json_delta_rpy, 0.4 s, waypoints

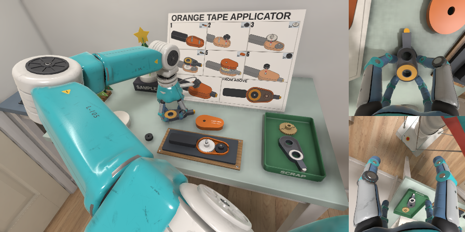R 286 43 152, 0 0 -100, 0 100 0, 126, tips 0 -73 123, 72 0 123, 0 72 123, -72 0 123. L 385 583 17, 0 0 -100, -7 -100 0, 54, tips 0 33 123, 33 0 123, 0 -34 123, -34 0 123. Camera 17 249 465, 55 49 -68, 57 -81 -12

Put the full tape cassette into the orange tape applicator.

{"right": {"position": {"x": -0.1, "y": 0.0, "z": 0.0}}, "left": {"position": {"x": -1.2, "y": -2.4, "z": 21.2}, "rotation": {"roll": 0.0, "pitch": 0.0, "yaw": -0.2}, "grip": 0.31, "thumb": {"thumb_x": 0.0, "thumb_y": -10.9, "thumb_z": -2.6}, "index": {"index_x": -15.9, "index_y": 0.0, "index_z": -4.6}, "middle": {"middle_x": 0.0, "middle_y": 16.9, "middle_z": -4.6}, "ring": {"ring_x": 16.9, "ring_y": 0.0, "ring_z": -4.6}}}
